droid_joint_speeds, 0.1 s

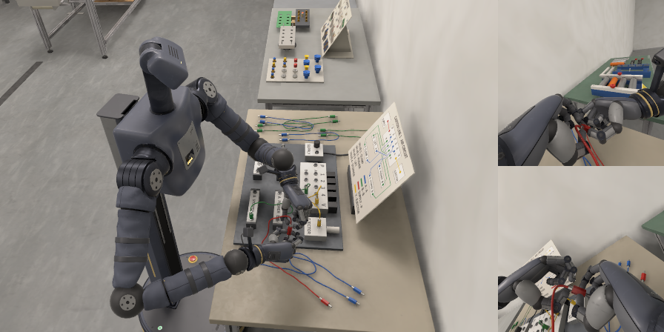R joints 8 52 -32 118 67 -14 64, 483 -102 201, 10 97 -22, 99 -11 -5, 2, tips 19 34 106, 20 56 108, 7 45 62, -10 43 56, -22 42 51. L joints 35 13 -44 111 38 -66 34, 483 -103 219, -5 -53 -85, -83 50 -26, 6, tips 17 -32 106, 18 -62 107, 6 -43 74, -10 -40 66, -21 -39 59. Torso joints 748. Base. Camera 649 -961 1250, -24 71 -66, 96 29 -4

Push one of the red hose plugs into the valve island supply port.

[-0.01, 0.00, 0.01, 0.01, -0.01, 0.00, 0.00, 1.00, 0.000, 0.000, 0.000, 0.000, 0.000, 0.000, 0.000, 0.000, 0.000, 0.000, 0.000, 0.000, 0.000, 0.000, 0.000, 0.00, 0.00, 0.00, 0.01, 0.00, 0.00, 0.00, 0.94, 0.000, 0.000, 0.000, 0.000, 0.000, 0.000, 0.000, 0.000, 0.000, 0.000, 0.000, 0.000, 0.000, 0.000, 0.000, 0.000, 0.000, 0.000, 0.00]
